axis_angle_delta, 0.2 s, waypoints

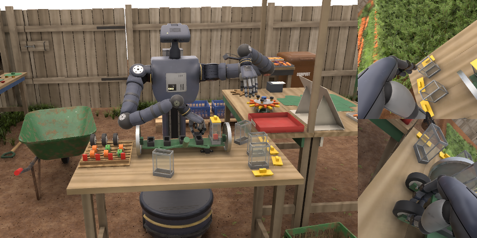R 373 90 61, 0 2 -100, 10 100 2, 17, tips 15 30 124, 25 61 126, 6 63 125, -10 43 56, -22 42 51. L 467 321 315, 0 0 -100, -100 4 0, 96, tips 15 12 123, 21 -106 124, 4 -106 125, -13 -107 122, -28 -104 102. Base. Camera 2091 -179 750, -94 9 -33, 10 99 -1

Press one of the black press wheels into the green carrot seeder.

right position: 0.0 -0.1 0.2; gripper: 0.4; thumb: -0.1 -0.1 0.0; index: 0.0 0.0 0.0; middle: 0.0 0.0 0.0; ring: 0.0 0.0 0.0; little: 0.1 -0.1 0.1
left position: -0.1 -0.1 0.0
base: 0.0 0.0 0.0
